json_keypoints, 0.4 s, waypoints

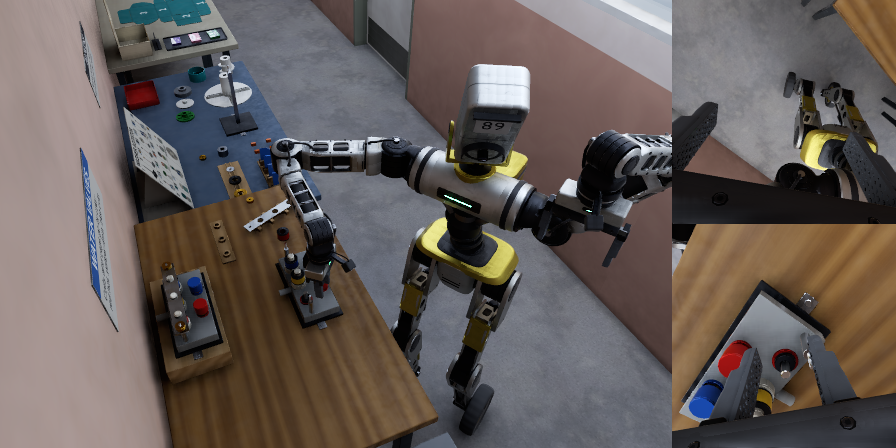R 382 -230 992, 0 0 -100, 95 31 0, 41. L 274 296 1380, 0 0 -100, 0 -100 0, 110. Base. Camera 1062 353 2097, -56 -44 -70, -59 80 -3
{"right": {"points": [382.1, -230.4, 1111.8, 353.3, -239.7, 991.7, 411.4, -220.7, 991.9]}, "left": {"points": [273.6, 296.4, 1500.2, 273.6, 231.3, 1380.3, 273.5, 361.3, 1380.1]}, "base": [0.0, 0.0, 0.000]}

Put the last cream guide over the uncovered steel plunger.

{"right": {"points": [288.0, -340.7, 1097.2, 257.7, -337.3, 977.2, 318.3, -345.0, 977.2]}, "left": {"points": [273.4, 296.3, 1500.3, 273.5, 231.2, 1380.4, 273.4, 361.2, 1380.2]}}
